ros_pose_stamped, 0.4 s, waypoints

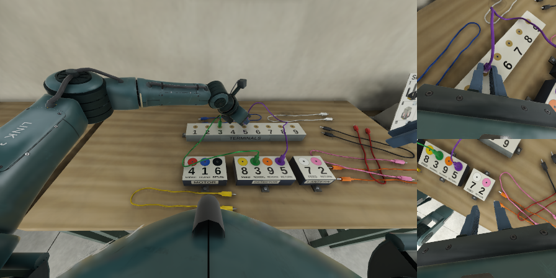R 326 -415 214, 26 24 -93, 67 -74 0, 30. L 558 -146 80, 36 -59 -72, -86 -51 -2, 14. Base. Head 0 46. Camera 110 0 429, 70 0 -72, 0 -100 0
right_pose: {position: {x: 0.3255, y: -0.4151, z: 0.2141}, orientation: {x: -0.918, y: -0.351, z: -0.170, w: 0.067}}
right_gripper: {position: 0.0295}
left_pose: {position: {x: 0.5583, y: -0.1460, z: 0.0802}, orientation: {x: 0.802, y: -0.464, z: 0.330, w: 0.178}}
left_gripper: {position: 0.0135}
base: {forward: 0.0000, left: 0.0000, turn_left: 0.000}
head: {pan: 0.000, tilt: 0.798}

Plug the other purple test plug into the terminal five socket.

right_pose: {position: {x: 0.3256, y: -0.4151, z: 0.2141}, orientation: {x: -0.918, y: -0.351, z: -0.170, w: 0.067}}
left_pose: {position: {x: 0.5588, y: -0.1454, z: 0.0663}, orientation: {x: 0.803, y: -0.463, z: 0.330, w: 0.178}}
left_gripper: {position: 0.0000}
base: {forward: 0.0000, left: -0.0001, turn_left: 0.000}
head: {pan: 0.002, tilt: 0.797}
